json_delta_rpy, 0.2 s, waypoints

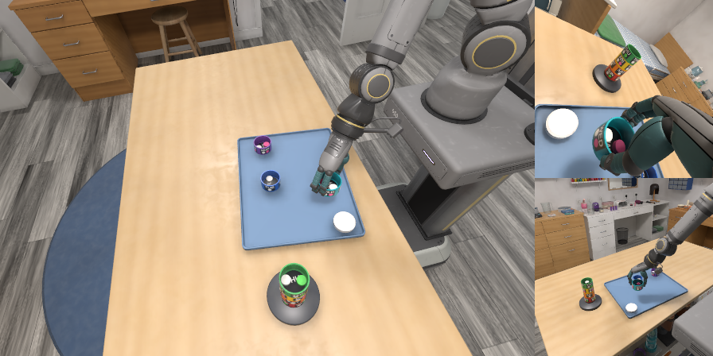R 415 127 112, 0 -1 -100, 84 55 -1, 45, tips 13 11 105, 20 69 105, 5 68 105. Base. Camera 597 437 606, -8 -58 -81, -97 23 -6

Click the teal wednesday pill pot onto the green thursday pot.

{"arm": {"position": {"x": 61.7, "y": 88.3, "z": 50.0}, "rotation": {"roll": 0.3, "pitch": 0.0, "yaw": 0.0}, "grip": 0.36, "thumb": {"thumb_x": 2.5, "thumb_y": 32.6, "thumb_z": -9.5}, "index": {"index_x": -1.9, "index_y": -16.6, "index_z": -3.0}, "middle": {"middle_x": 0.0, "middle_y": -17.0, "middle_z": -5.0}}, "base": {"forward": -0.2, "left": 0.2, "turn_left": 0.0}}
